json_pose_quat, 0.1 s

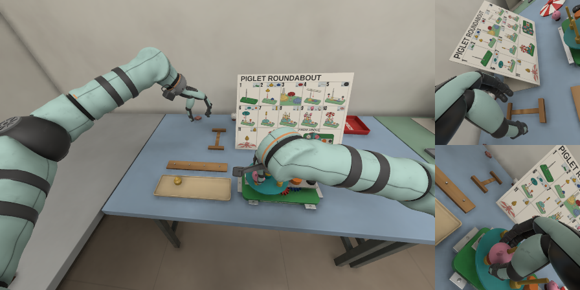R 520 -31 104, -1 0 -100, 100 7 -1, 30, tips 13 15 105, 20 58 106, 6 58 106. L 682 179 186, 0 -1 -100, -64 77 0, 45, tips 12 -11 105, 20 -68 106, 5 -68 106. Base. Head 11 26. Camera 229 18 470, 73 17 -67, 18 -98 -5
{"right": {"position": [0.520, -0.031, 0.104], "rotation": [0.006, -0.681, -0.732, 0.004], "gripper": 0.030, "thumb": [0.013, 0.015, 0.105], "index": [0.020, 0.058, 0.106], "middle": [0.006, 0.058, 0.106]}, "left": {"position": [0.682, 0.179, 0.186], "rotation": [0.002, 0.341, -0.940, 0.002], "gripper": 0.045, "thumb": [0.012, -0.011, 0.105], "index": [0.020, -0.068, 0.106], "middle": [0.005, -0.068, 0.106]}, "base": [0.000, 0.000, 0.000], "head": [0.189, 0.457]}

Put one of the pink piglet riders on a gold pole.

{"right": {"position": [0.520, -0.031, 0.126], "gripper": 0.034, "thumb": [0.013, 0.013, 0.105], "index": [0.020, 0.061, 0.106], "middle": [0.006, 0.061, 0.106]}, "left": {"position": [0.687, 0.211, 0.197], "rotation": [0.001, 0.346, -0.938, 0.003], "gripper": 0.050, "thumb": [0.012, -0.007, 0.105], "index": [0.020, -0.070, 0.106], "middle": [0.005, -0.071, 0.106]}}
